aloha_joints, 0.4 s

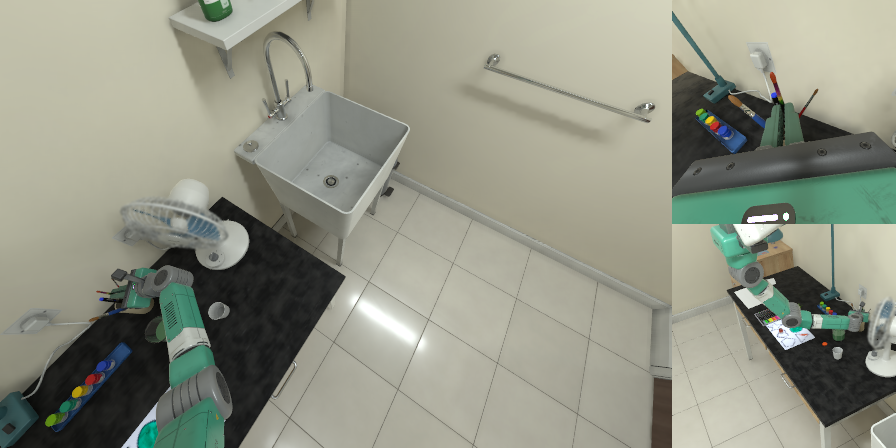R joints -97 25 33 54 64 -57 -96, -35 652 153, -61 73 -31, 77 64 0, 5. Torso joints 317. Base. Camera 251 33 869, 36 23 -91, 55 -84 0
[-1.689, 0.440, 0.569, 0.939, 1.114, -1.003, -1.668, 0.05, 0.317, 0.000, 0.000, 0.000]

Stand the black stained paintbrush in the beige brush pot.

[-1.672, 0.459, 0.571, 0.869, 1.124, -0.989, -1.722, 0.00, 0.317, 0.000, 0.000, 0.000]
